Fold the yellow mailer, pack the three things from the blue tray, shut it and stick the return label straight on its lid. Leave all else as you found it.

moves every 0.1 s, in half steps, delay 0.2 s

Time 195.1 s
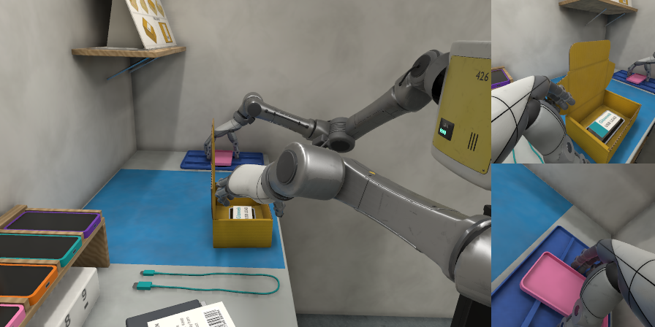C520 R482609572500600500400500501090t510498634i525604636m507604636r489605632e590580557 L508578411513576563593513465091t510502634i525395635m507395635r488394631e579545298

Rt502510500i500490500m500489500r500490500 L452504475515474488500
Rt499500500i500501500m500500499r500495500 L422500489512482490500
Rt500512500i500497500m500499499r500499500 L394496501510482494500
R502498501t502526499i499491500m500497500r500499500 L386494511509484496500
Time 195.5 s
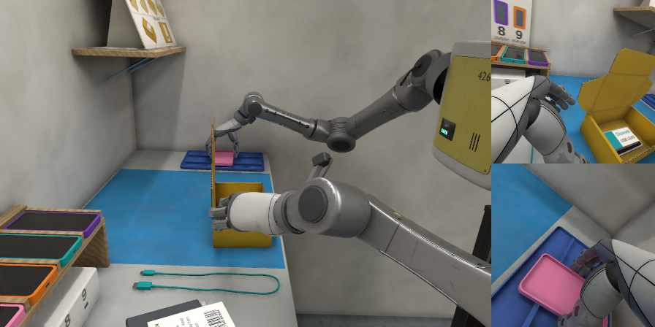C520 R482608571500600500400500501072t511505634i525594636m507594636r489594632e590580557 L503581401501563578600504495091t510502634i525395635m507395635r488394631e590558297

R502482501t502533496i499484499m500492499r500496500 L425494510506490497500
R503458499t501530497m500490499 L475494505
R505420494t502531496i499482498m500488498 L501494498499496502500
R510394480t501530496
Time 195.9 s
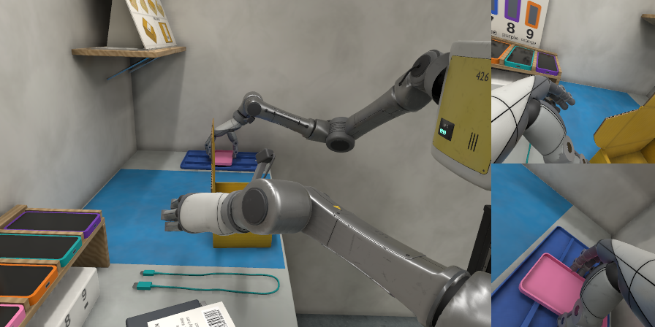C520 R482607572500600500400500501071t512508634i525594636m507595635r488595632e590579557 L482580403496557582600499505091t510502634i525395635m507395635r488394631e579560306

R521404441500498500500t501531496r500494499
R533432398498496499500t501531496i499483499
R540462374499496497500t502532496m500490499
R545478370499496497500t501532496r500494500
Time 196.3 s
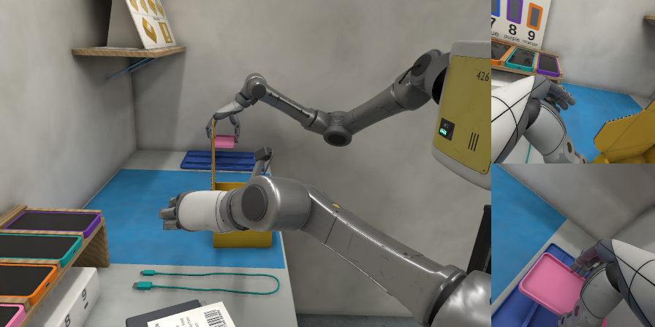C520 R484589566499600501400499501070t511507634i525593635m507594635r489594632e589575560 L482579403495557582600500507091t510502634i525395635m507395635r488394631e579561307

R547490371498496499500t501532496
R550498373498496499500t501532496
R551502376499496497500t501532496
R548500374499496497500t501532496e486534448
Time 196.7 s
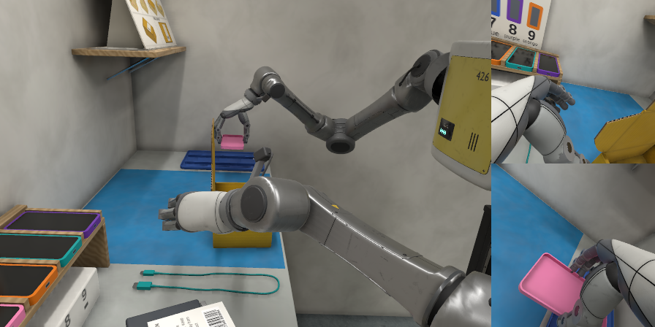C520 R493583539499600501400499498070t511507634i525593635m507594635r488594631e590582554 L482580403495557582600500507091t510502634i525395635m507395635r488394631e579562307

R544500372498496499500t501532496
R538500371498496499500t501532496
R528500373499496497500t501532496
R517500371t501532496
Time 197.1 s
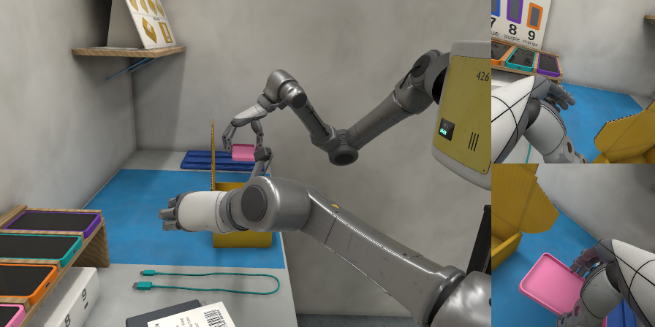C520 R503584512499600501400499496070t511507634i525593635m507594635r488593631e589589544 L482580403495557582600500507091t510502634i525395635m507395635r488394631e579562307

R509502370498498499500t501532496m499490499
R504504367t501532496
R494508368498498499500t501532496
R487518374t501532496
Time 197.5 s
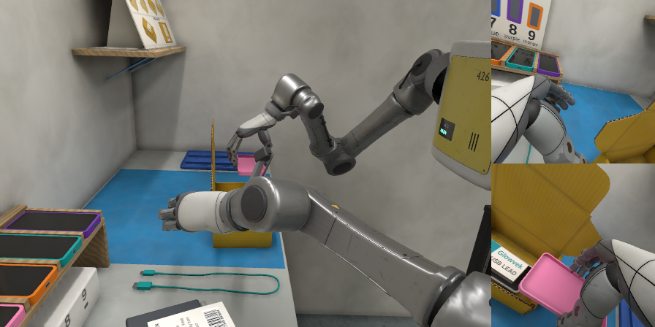C520 R507584485500600501400500494070t511507634i525593635m507594635r488593631e581592529 L482580403495557582600500507091t510502634i525395635m507395635r488394631e579562307

R482544391t501532496
R482566418t501532496
R489570456t501532496m500490499 L503498504
R498562487t501532496
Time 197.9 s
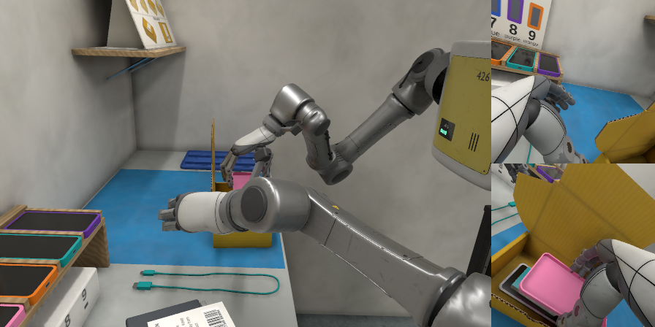C520 R504590458501600501400501494070t511507634i525593635m506594635r488593631e573593512 L482580402495557582600500507091t510502634i525395635m507395635r488394631e579562307

R501546503t500532496
R502528505t500532496
R503514504t500532496r501494500
Rt500532496
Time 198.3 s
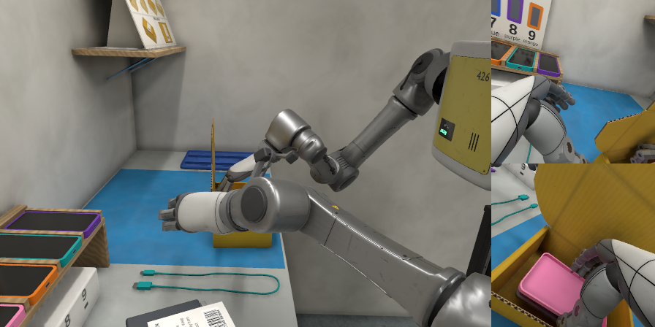C520 R502603451500600500400501494070t511507634i525593635m506594635r488593631e578597509 L482580403495557582600500507091t510502634i525395635m507395635r488394631e579562307

Rt500532496
Rt500532496
Rt500532496
Rt500532496
Rt500532496 L503496504
R503498504t500532496 L504496505
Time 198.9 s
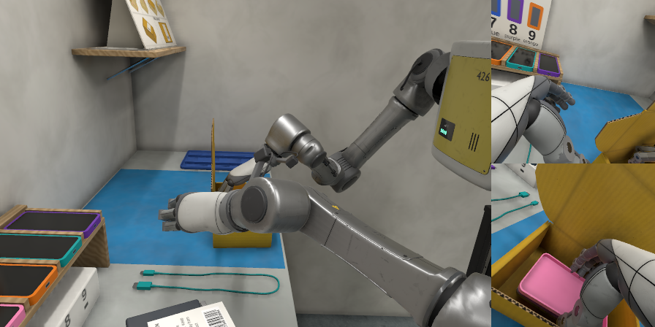C520 R502605452500600500400500493070t511507634i525593635m507594635r489594631e579598510 L482580403495557582600500507091t510502634i525395635m507395635r488394631e579562307

Rt500532496r500494500 L504496505
R501500503t500532496
R501500503t500532496
Rt500532496
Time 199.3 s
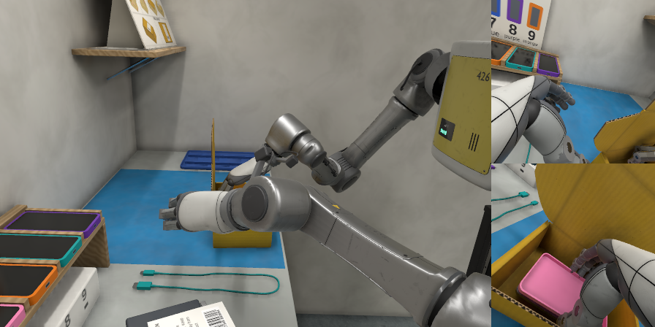C520 R502604452500600500400500493070t511507634i525593635m507594635r489594631e579598510 L482579403495557582600500507091t510502634i525395635m507395635r488394631e579562307

Rt500532496 L487502502t500497500i500503500m500504500r500502500
R498498504t500532496 L448512505t501494500i500506500m500507500r500506500
R495502504t500532496 L424518512t501491500i500509500m500510500r500509500
R496508503t500532495e496496507 L437512526t502490500i500510500m500510500r500510500
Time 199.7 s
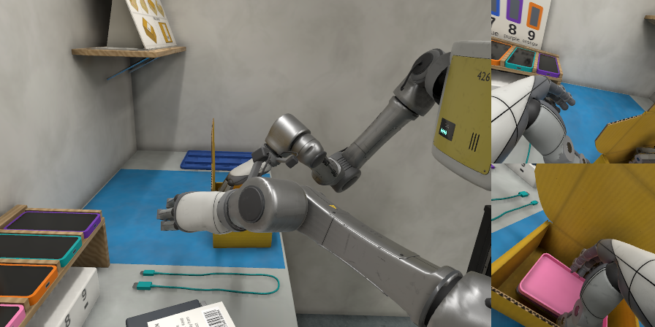C520 R502605452500600500400500494070t511507634i525593635m507594635r489594631e579598510 L479580403495557582600500507087t510501634i525397635m507397635r488396631e578562307

R501510503t500532495 L469504538t502490500i500510500m500510500r500510500
R504514502t500532496 L499500545t502489500i500510500m500510500r500511500e480514530
R502516501t500532496 L522498541t502489500i500510500m500511500r500511500e497520519
Rt500532496 L545500526t502490500i500511500m500511500r500511500e519528503
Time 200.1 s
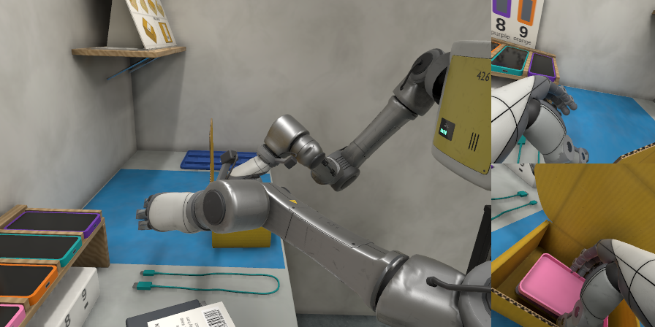C520 R501605452500600500400500494070t511507634i525593635m507593635r489593631e579597511 L468583409495557582600500506062t512488634i525410635m507410635r489409631e568561315

Rt500532496 L561500516t501491500i500511500m500511500r500511500e531530492
Rt500532496 L566496521t501491500i500511500m500511500r500511500e532532494
Rt500532496 L562490532t501491500i500511500m500511500r500510500
Rt500532496 L554482548t501491501i500506500m500504501r500505500
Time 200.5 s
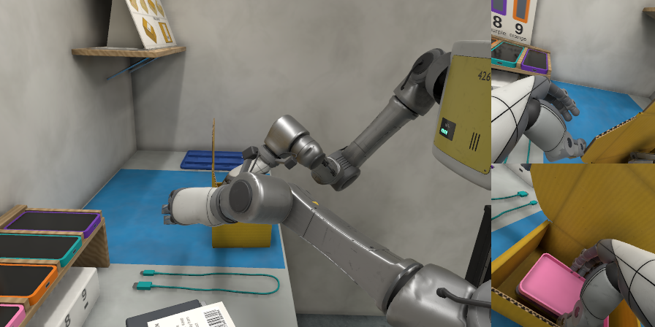C520 R501605452499600500400499494070t511506634i525593635m506593635r489593631e579597511 L479583414494558581600500507035t514475634i525424636m507425635r489423631e572567316

Rt499532496 L545478557t501496501i500506500m500504501r500506500
Rt499532496 L529476560t500500501m500503500
Rt502533496i499484499m500491499r500496500 L513476561t500502500i500502499m500502499
Rt502533496 L496480559m500501499
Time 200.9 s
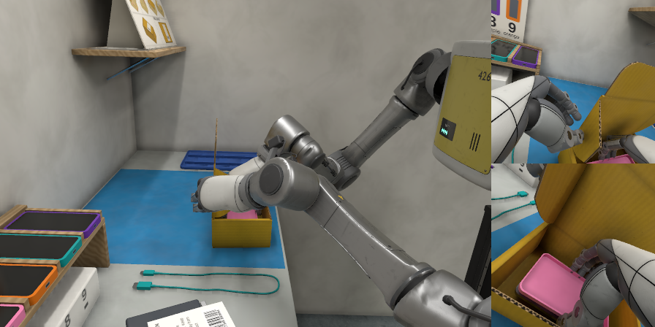C520 R501605452499600500400499494070t511506634i525593635m506593635r489593631e579597511 L489579423494558582600500507014t516463634i525433636m507432636r489432632e575573319

Rt502533496 L485484555r500501500
Rt502533496 L476486542502504501500t500496499i501505499m500502500r500504500
Rt502533496 L477488526501504503500t501490497i500508498m500503499r500505500
Rt502533496 L490488515501502507500t501484495i500511497m500504498r500499500
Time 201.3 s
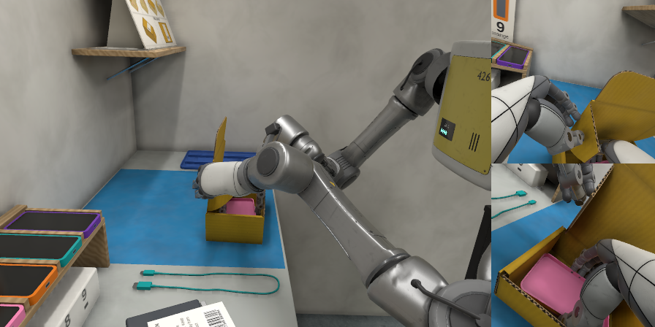C520 R501605452499600500400499494070t511507634i524593635m506593635r489593631e579597511 L487577432494558581600500507015t516465634i524432635m507434635r489435632e570575327

Rt502533496 L503488511501502512500t501486496
R506514497t502533496 L509488509500502513500t500493498i500506499r500502500
Rt502533496 L509488509500502513500t499499500i500503499m500500501
Rt502533496 L509488509500502513500t498503501i500502500m500499501
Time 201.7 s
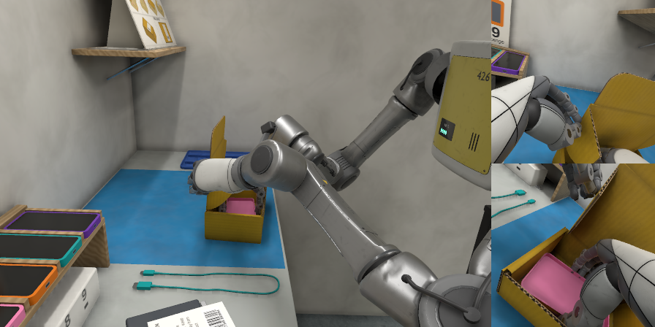C520 R501605453500600500400500495070t511507634i524593635m506593635r488593631e579597511 L484575433492558581600505507000t519452630i524439634m507438633r489435632e568575329

Rt502533496 L509488509501502512500t498506502i501500500m500498501
Rt502533496 L509490509501502512500t498507502i500499500e505508503
Rt502533496 L509490509500502513500t498508503i500498501m500498501e507510504
Rt502533496 L509490509500502513500m500499501r500495500e508512506
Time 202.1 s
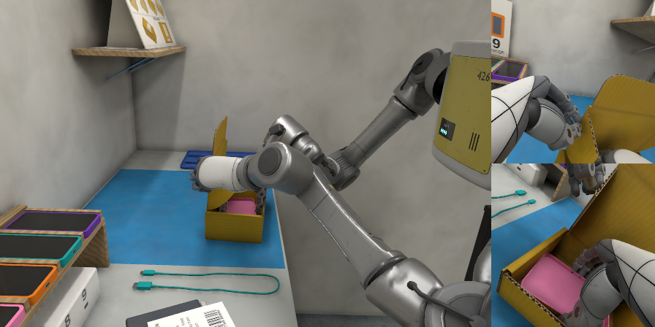C520 R501605453500600500400500494070t511507634i524593635m506593635r488593631e579597511 L485574433487557581599513507000t518453631i524439634m507437634r489440632e570578329

Rt502533496 L508490506501502512500e508512506
Rt502533496 L508492506501502512500t499504501i501499500e509514505
Rt502533496 L508492506501502512500t499504501e508512506
Rt502533496 Le503506506
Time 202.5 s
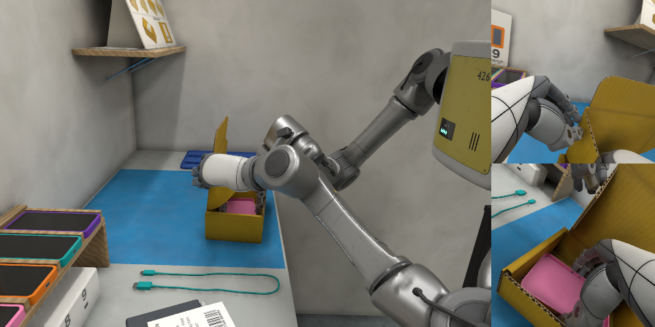C520 R501605453500600500400500494070t511507634i524593635m506593635r488593631e579597511 L486572433482556581597522506006t517459633i524437635m507436635r489435632e573580329

Rt502533496
Rt502533496
Rt502533496
Rt502533496 L503496504t499504501i501498501m500498500r500498500
Rt502533496 L505498496t498513501i501489501m500490501r500490501
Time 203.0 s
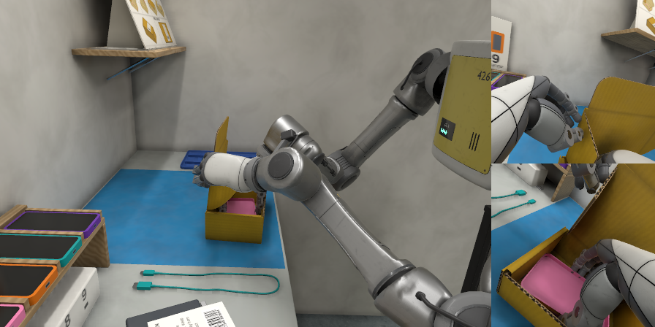C520 R501605453500600500400500494070t511507634i524593635m506593635r488593631e579597511 L487572433480556581596526506008t517460634i524436635m507436635r489435632e574581329

Rt502533496 L504502488t496524501i501483501m500483501r500483501
Rt502533496 L499504484501502498500t496526500i500480500m500480500r500481500
Rt502533496 L495504484501502494500t497521499i500482499m500486499
Rt502533496 L489504486499504493500t498515498m500489499r500489499
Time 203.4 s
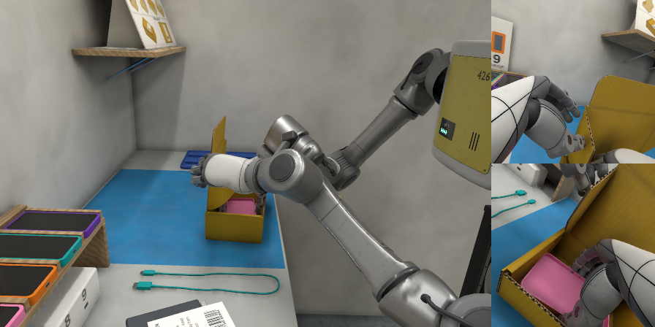C520 R501605453500600500400500494070t511507634i524593635m506593635r489593631e579597511 L487572431480555581596526506038t514477635i525423636m507422636r489421633e575581328

Rt502533496 L485506485500506491500t499510499
Rt502533496 L482504486500506491500t499505499
Rt502533496 L482504486498506490500t500501500
Rt502533496 L483506489498506490500t500498500
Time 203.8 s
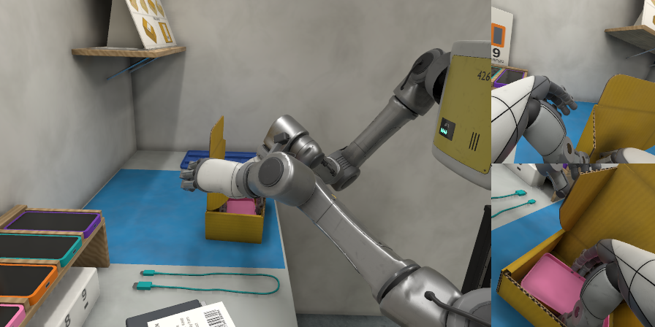C520 R501605453500600500400500494070t511507634i524593635m506593635r489593631e579597511 L485573428487556582598520502071t511496633i525408635m507408635r489408632e573576324

Rt502533496 L484506492500506491500t500497500
Rt502533496 L486506497500506491500t501496500
Rt502533496 L488508498498504490500t501496501
Rt502533496 L488512498498504490500t501496501
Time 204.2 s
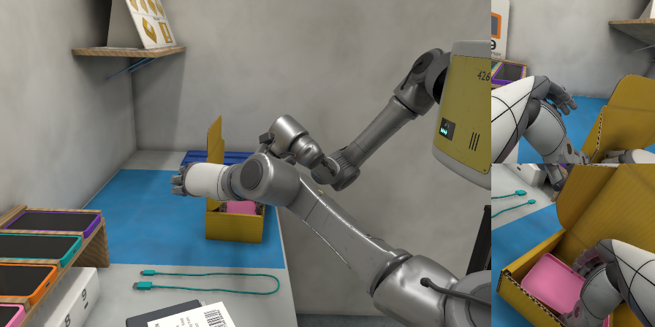C520 R501605453500600500400500494070t511507634i524593635m506593635r489593631e579597511 L481575426495557582599513497070t511494633i525408635m507408635r489407632e569568320

Rt502533496 L488514501499506493500t501495501e479468496
Rt502533496 L488516501499506493500t501494500
Rt502533496 L487516502500504491500t501494500
Rt502533496 L487518502498504490500t501493500
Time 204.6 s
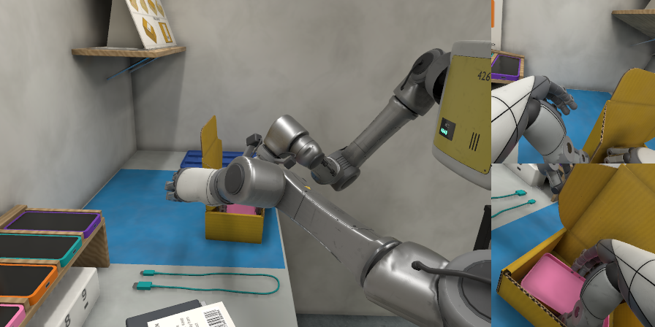C520 R501605453500600500400500494070t511507634i524593635m506593635r489593631e579597511 L479578425502557582600506493070t511494634i525408635m507408635r489407632e565562319

Rt502533496 L490516502499504493500
Rt502533496
Rt502533496
Rt502533496
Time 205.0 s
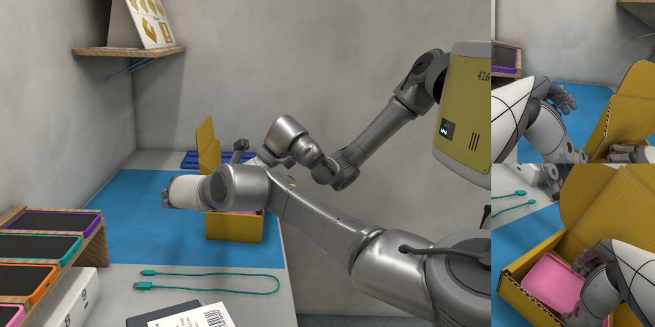C520 R501605453500600500400500494070t511507634i524593635m506593635r489593631e579597511 L477582426509557582599500490066t512490634i525408635m507408635r489407632e561556319

Rt502533496
Rt502533496 L507496508
Rt502533496 L523492525
Rt502533496 L533488544
Rt502533496 L530484554
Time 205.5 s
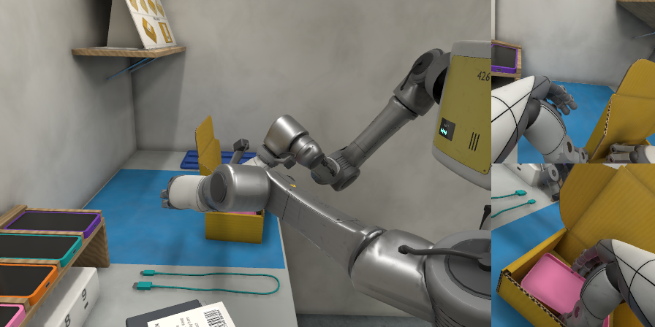C520 R501605453500600500400500494070t511507634i524593635m506593635r489593631e579597511 L477581426508557582599501490066t512490634i525408635m507408635r489407632e561557319

Rt502533496 L518482557
Rt502533496 L503482556t500499501
Rt502533496 L493484544
Rt502533496 L494492524
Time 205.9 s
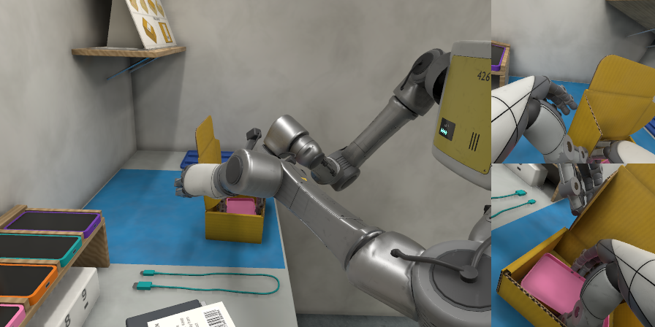C520 R501605453500600500400500494070t511507634i524593635m506593635r489593631e579597511 L483579436508557582599501490064t512488634i525408635m507408635r489407632e561563325

Rt502533496 L499498506t500499500
Rt502533496 Lt500500499
Rt502533496
Rt502533496
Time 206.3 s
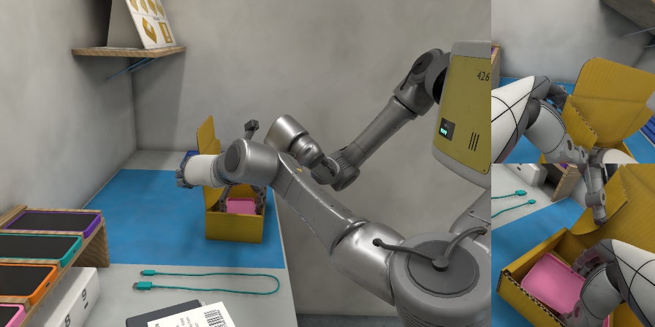C520 R501605453500600500400500494070t511507634i524593635m506593635r489593631e579597511 L481577442508557582599500490065t512489635i525408635m507408635r489407632e558563330

Rt502533496 Lt500500501
Rt502533496 L500500500t500500501
Rt502533496
Rt502533496 L501500498t500499499
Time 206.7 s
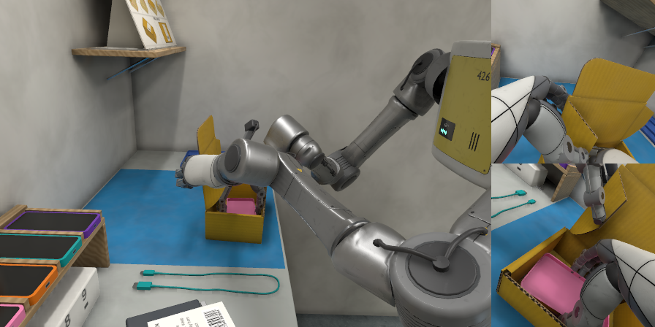C520 R501605453500600500400500494070t511507634i524593635m506593635r489593631e579597511 L481577442508557582599500490066t512490634i525408635m507408635r489407632e558563330

Rt502533496
Rt502533496 L500500500
Rt502533496
Rt502533496 L498498504i499503500m500502500r500502500e492490503
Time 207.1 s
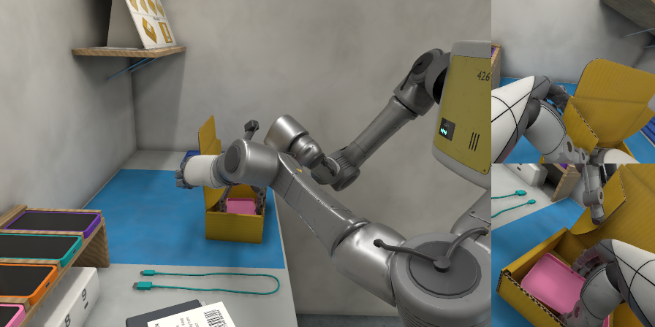C520 R501605453500600500400500494070t511507634i524593635m506593635r489593631e579597511 L481577442508557582599500490067t512491634i525408635m507408635r489407632e558563329

Rt502533496 L488494510t500499500i499507500m500506500r500505500e484484510
Rt502533496 L481488515i500509500m500509500r500509500e480486517
Rt502533496 L488490510501500503500i500510500m500510500r500510500e489496512
Rt502533496 L501494503499500506500i500511500m500510500r500511500e502506505
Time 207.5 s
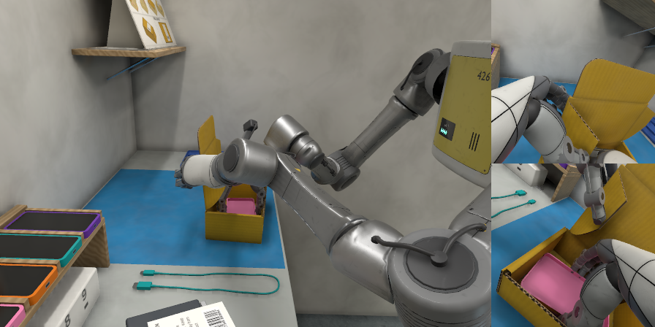C520 R501605453500600500400500494070t511507634i524593635m506593635r489593631e579597511 L480576443508557582599500490065t512492634i525411635m507410635r489410632e556562330

Rt502533496 L505494498501500507500i500511500m500510500r500511500
Rt502533496 L505494498501500507500i500511500m500511500r500511500
Rt502533496 L505496498501500507500i500510500m500511500r500510500
Rt502533496 L505496498501500507500t500494501i500499500m500499500r500504500
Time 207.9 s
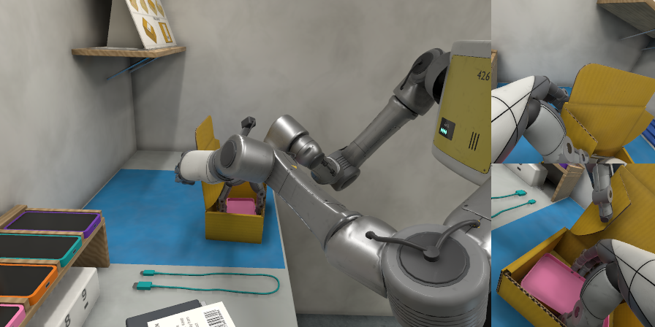C520 R501605453500600500400500494070t511507634i524593635m506593635r489593631e579597511 L479575444506557582599504489052t512492634i525425635m507424635r489423632e556562331

Rt502533496 L507496499503500508500t501490500i500498499m500496499
Rt502533496 L507496499503500508500t501486499i500502499m500500499
Rt502533496 L506496497501500507500t501489499r500503500
Rt502533496 L504494497501500507500t500492500i499505500m500504500r500505500
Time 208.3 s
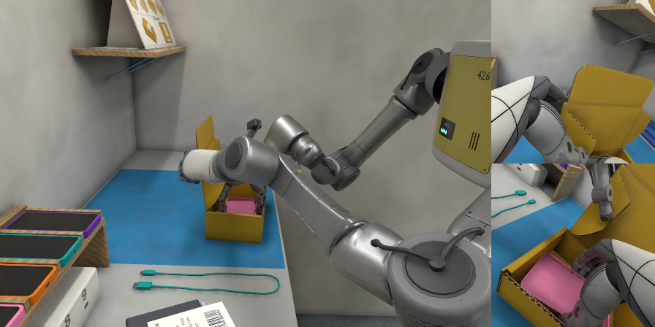C520 R501605453500600500400500494070t511507634i524593635m506593635r489593631e579597511 L480574443503557582599510489044t512489634i525430635m507428635r489431632e558564331

Rt502533496 L504494497500500509500t500493500i499506499m500503500r500506500
Rt502533496 L506496497501500507500t500492500i499507499m500504500
Rt502533496 L506496497503500508500t500490499i500508499m500505500r500504500
Rt502533496 L505496498503500508500t500489498i500508498m500505499r500504500
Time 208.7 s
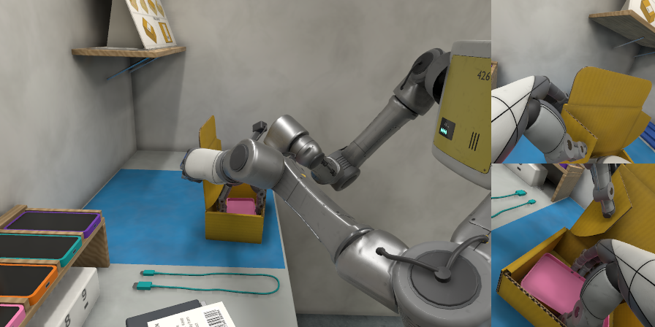C520 R501605453500600500400500494070t511507634i524593635m506593635r489593631e579597511 L481573443500557582598516489032t513481634i524433635m507432635r489436632e560567330

Rt502533496 L505494498501500507500t500488498i499510498m500505500r500504500
Rt502533496 L506494497501500507500t499489498i499510497m500505499r500504500
Rt502533496 L506494497503500508500t499489498i499510497m500504499r500503500
Rt502533496 L506494497501500507500t499489498i499510497m500504499r500504499
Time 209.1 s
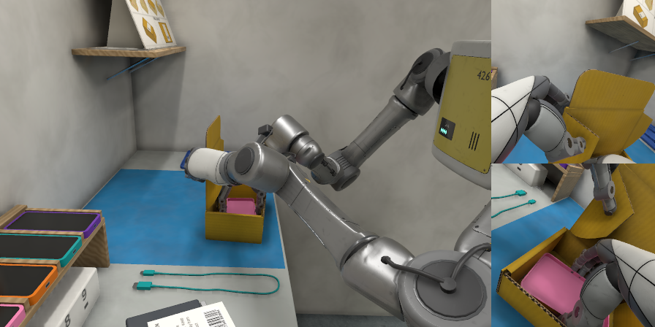C520 R501605453500600500400500494070t511507634i524593635m506593635r489593631e579597511 L482573443497556583597521489019t515474633i525439635m507438634r489441632e562570330

Rt502533496 L505496498500500504500t498488497i498510497m500504499
Rt502533496m500491499 Lt498488497i498510497m499505500r500504500
Rt502533496 Lt498488497m499505500r500503500
Rt502533496 Lt496494498i500506498m500502500
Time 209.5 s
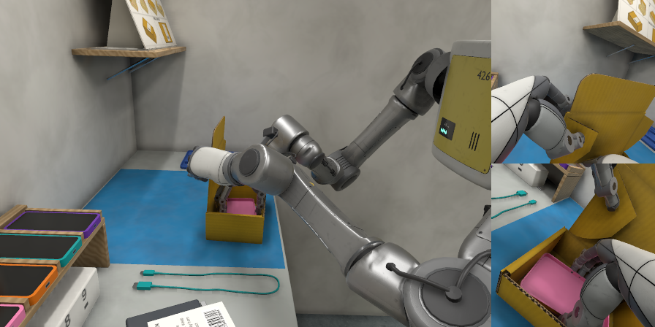C520 R501605452500600500400500494070t511507634i524593635m506593635r489593631e579597511 L482572442494556583596526490007t516467633i524445634m507444633r489445631e564572330

R503512499t502533496 Lt496499500i500503500m500500501
R503506499t502533496 L500500500t497501500i500502500m500499501r500501500
R504498500t502533496 L500502500t497501501m500499501
R504494500t502533496 Lt498500500
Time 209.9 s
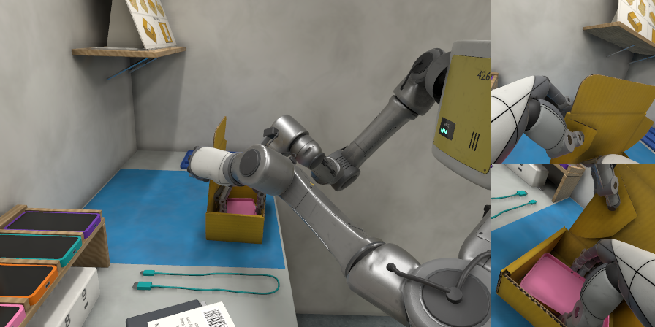C520 R501605452500600500400500494070t511507634i524593635m506593635r489593631e579597511 L482572442494556583596526490004t516466633i525445635m506447634r489448631e564572330

R504492505499502502500t502533496 L504502502t498500500i500501499
R504492509499506502500t502533496 Lt499500500i500501500
R502496514500510500500t502533496 Lt499500500m500499501
R500498518500512500500t502533496 Lt499500500
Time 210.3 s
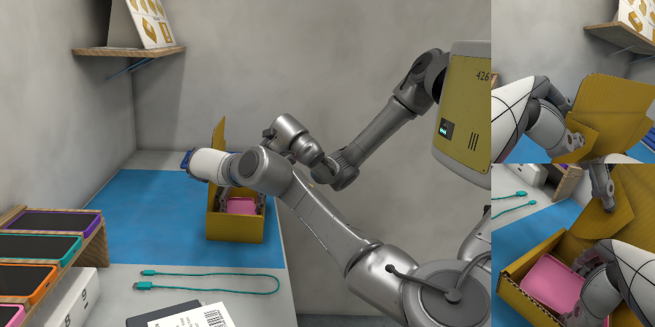C520 R501604453500600500400500494070t511507634i525593635m506593635r489594631e579597511 L482572442494555583596526490008t515469634i525445635m506446635r489449631e564572330

R499500520500514500500t502533496 Lt499500500
R500500518500514500500t503533496
R499500515500514500500t503533496
R499502511t503533496
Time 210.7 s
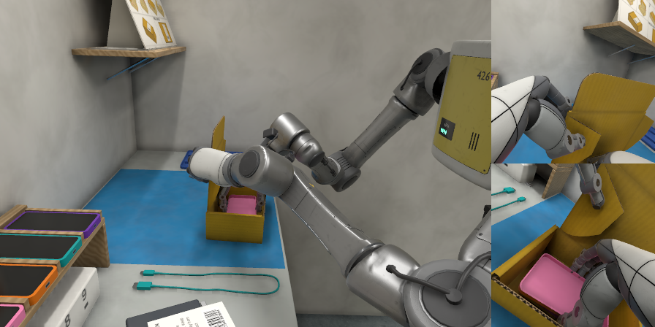C520 R501604456500600500400500503070t511507634i525593635m507593635r489594631e579598511 L482572442494555583596526490011t515471634i525443636m506445636r489448632e564572330

R500504504t503533496
Rt503533496
R502500501501500498500t503533496
Rt503533496
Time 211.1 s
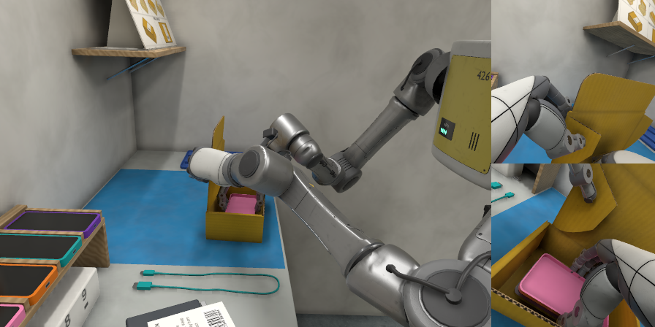C520 R501605458499600500400499509070t511507634i525593635m507593635r489594631e580598510 L482572442494555583596526490011t515471634i525443636m506445636r489448632e564572330

Rt503533496
Rt503533496
Rt503533496
Rt503533496
Rt503533496
R500500500t503533496
R501500498t503533496
Rt503533496
Rt504533496
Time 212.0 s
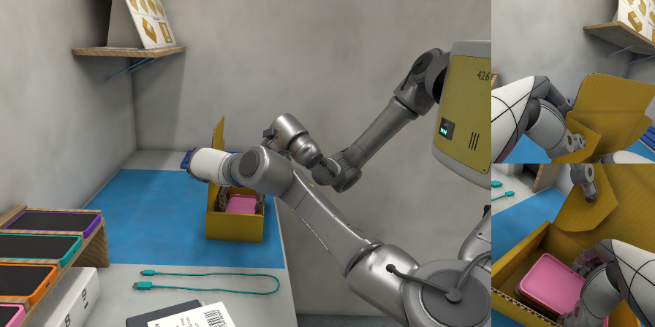C520 R501605458500600500400500509070t511507634i525593635m506593635r489594631e580598510 L482572442494556583596526490012t515472634i525443636m506445636r489448632e564572330

Rt504533496
Rt504533496
R502502501t504533496 Li500501500
R502506501t504533496 Lt500501500i500499500
R502510501t504533496 Lm500499500r500499500
R502512501t504533496 Lt500501500
Rt504533496 Lt500501500i500499500m500498500r500498500
R502512501t504533496 Lt500502500i500499500m500498500r500498500
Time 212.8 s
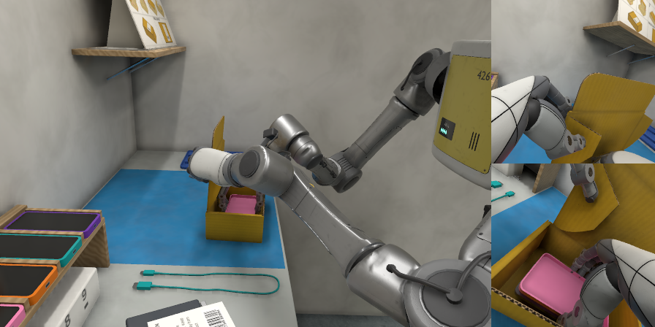C520 R501605458500600500400500509070t511507634i525593635m506593635r489594631e580598510 L482572442494556583596526490014t515473634i525442637m506444636r489448632e564572330

Rt504533496 L497496480t499505500i500495499m500494500r500494500
Rt504533496i499484499 L490488445t499507500i500488499m500489500r500492500
Rt504533496 L490486427t499506500i500484498m500486500r500489500
Rt504533496 L496488430t500501500i499490499r500486500
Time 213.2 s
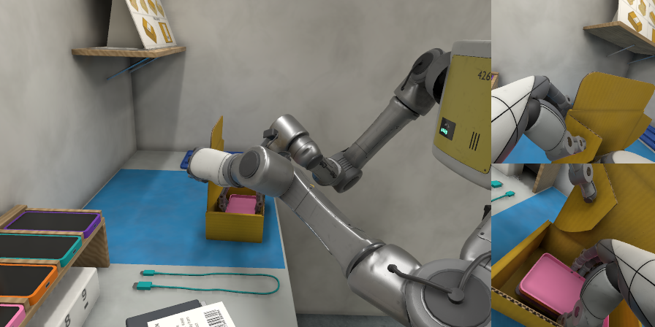C520 R501605458500600500400500509070t511507634i525593635m506593635r489594631e580598510 L482572440494556583596526490020t514476634i526438637m506441636r489444632e564571329

Rt504533496 L503494447t500498500i499498500r500489500
Rt504533496 L512494468496500500500t501496500
Rt504533496 L536496483483498498500t501496500e507470470
Rt504533496 L565498488464498495500t501496500i500501500
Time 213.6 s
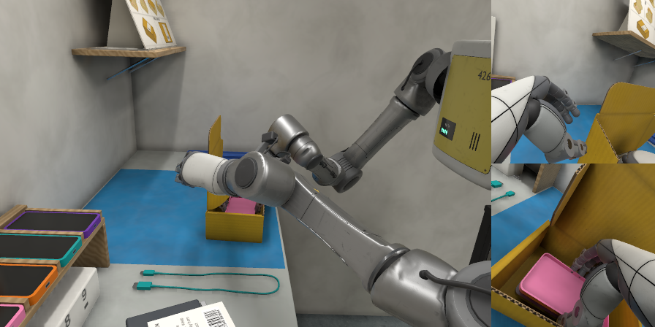C520 R501605458500600500400500509070t511507634i524593635m506593635r489594631e580598510 L481570426494556583596526490037t514480634i525425635m506427636r489429632e568564318

Rt504533496 L600502493454498494500t501497500
L632504497451498495500t500497500
L611504499463498497500t500497500
L551502502481500497500
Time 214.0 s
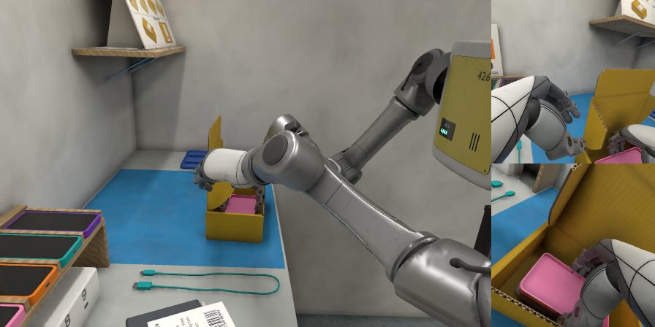C520 R501605458500600500400500509070t511507634i524593635m506593635r489594631e580598510 L495571422494572569597521487032t514475634i525427635m506427636r489427632e570556310

L510502503t500498500
hold
hold
hold
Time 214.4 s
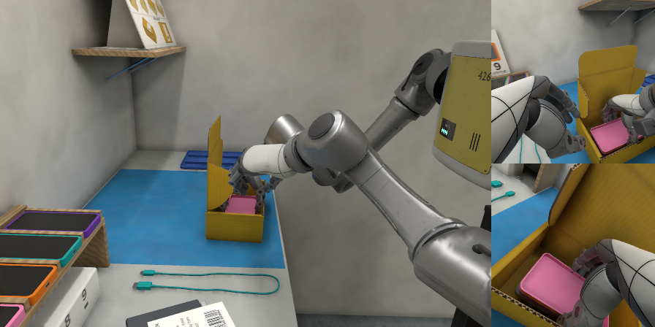C520 R501605458500600500400500509070t511507634i524593635m506593635r489594631e580598510 L509572421494583556597517485029t515472634i525427635m506427636r489427632e570553308

L503498504
hold
L502500505
hold
hold
